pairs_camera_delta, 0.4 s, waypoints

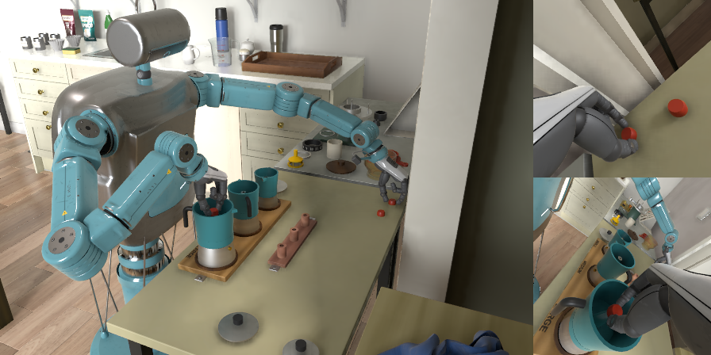R -130 76 1173, 2 90 43, 64 -34 68, 8, tips 15 31 124, 15 63 125, 7 45 63. L 392 68 1500, 2 90 43, -91 -17 39, 12, tips 15 -28 124, 16 -66 125, 6 -44 73. Base. Camera 740, -2 -90 -44

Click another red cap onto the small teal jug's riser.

R: position x=+0 y=+2 z=+0 grip=-8 thumb thumb_x=+1 thumb_y=+10 thumb_z=-3 index index_x=+2 index_y=-9 index_z=-2 middle middle_x=+0 middle_y=+0 middle_z=+0 | L: position x=+0 y=+1 z=+0 grip=-12 thumb thumb_x=+1 thumb_y=-11 thumb_z=-3 index index_x=+1 index_y=+11 index_z=-3 middle middle_x=+0 middle_y=+0 middle_z=-3
